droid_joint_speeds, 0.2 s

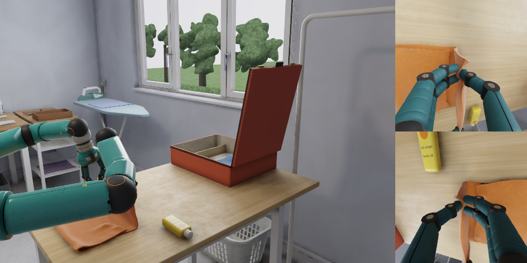R joints 111 54 -59 103 -100 99 71, 557 -97 119, 25 -1 -97, -97 -1 -25, 0, tips 0 -6 146, 12 12 146, -12 11 146. L joints 111 58 -60 107 -99 97 73, 547 117 120, 26 1 -97, 97 1 26, 0, tips 0 4 146, 12 -11 146, -12 -10 146. Torso joints 347. Base. Camera 57 -1058 624, 63 74 -25, 76 -65 -1

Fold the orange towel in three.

[-0.22, -0.05, -0.10, -0.02, -0.12, -0.16, -0.02, 1.00, 0.000, 0.000, 0.000, 0.000, 0.000, 0.000, 0.000, 0.000, 0.000, -0.23, -0.06, -0.09, -0.02, -0.13, -0.15, -0.01, 1.00, 0.000, 0.000, 0.000, 0.000, 0.000, 0.000, 0.000, 0.000, 0.000, 0.077, 0.000, 0.000, 0.00]
